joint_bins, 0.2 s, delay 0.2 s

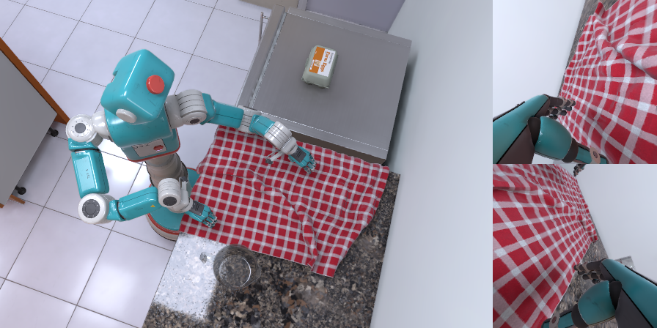R joints 82 9 -76 102 55 -74 28, 328 106 982, 13 -6 -99, 49 87 2, 63, tips 10 -8 81, 14 68 82, 3 70 83, -8 70 80, -18 68 68. L joints 2 46 46 117 26 -103 8, 250 438 983, -8 20 -98, -79 -60 -6, 63, tips 10 8 81, 14 -69 82, 3 -70 83, -9 -70 80, -18 -68 68. Torso joints 365. Camera 614 129 2122, -34 12 -93, 27 96 3

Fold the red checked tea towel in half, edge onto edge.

128 128 128 128 128 128 128 255 128 128 128 128 128 128 128 128 128 128 128 128 128 128 128 124 120 146 131 128 124 126 255 128 128 128 128 128 128 128 128 128 128 128 128 128 128 128 128
